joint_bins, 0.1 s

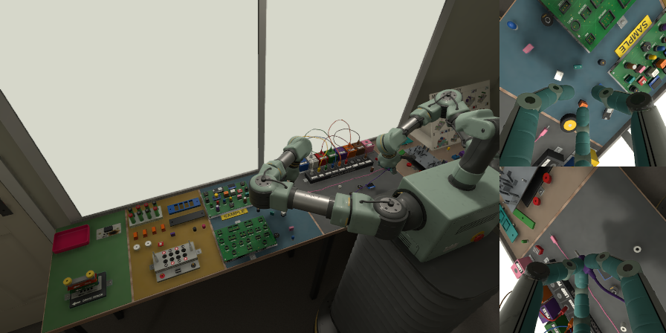R joints 102 25 -118 124 121 -116 30, 414 -202 149, 15 -48 -87, -26 83 -50, 4, tips 0 -7 144, 12 4 145, -10 4 145. L joints 87 55 -91 113 118 -123 -6, 469 340 162, 7 26 -96, 27 92 27, 26, tips 0 21 147, 18 -10 146, -18 -10 147. Torso joints 426. Base. Camera -318 757 1099, 70 -25 -67, -35 -93 -2

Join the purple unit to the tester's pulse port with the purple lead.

126 130 127 129 125 128 128 4 128 128 128 128 128 128 128 128 128 129 115 120 128 127 127 147 47 128 128 128 128 128 128 128 128 128 128 128 128 128
